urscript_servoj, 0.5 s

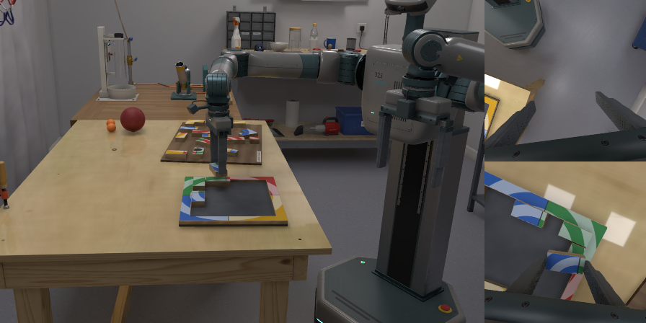R joints 92 37 -95 90 -87 87 70, 662 -224 85, -2 0 -100, -29 -96 1, 78. L joints 111 58 -94 92 101 -103 35, 603 427 258, 0 0 -100, 0 100 0, 128. Torso joints 597. Base. Camera 1484 1032 620, -56 -76 -33, -81 58 2
servoj([1.6133, 0.6441, -1.6541, 1.5628, -1.5254, 1.5245, 1.2140]) # right
rq_move(100) # right
servoj([1.9301, 1.0091, -1.6472, 1.5973, 1.7673, -1.7914, 0.6036]) # left
rq_move(0) # left
set_torso([0.597])
set_base([0.000, 0.000, 0.0000])

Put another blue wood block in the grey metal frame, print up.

servoj([1.5841, 0.3764, -1.6425, 1.2019, -1.5351, 1.5098, 1.3604]) # right
rq_move(122) # right
servoj([1.9306, 1.0098, -1.6468, 1.5987, 1.7684, -1.7915, 0.6045]) # left
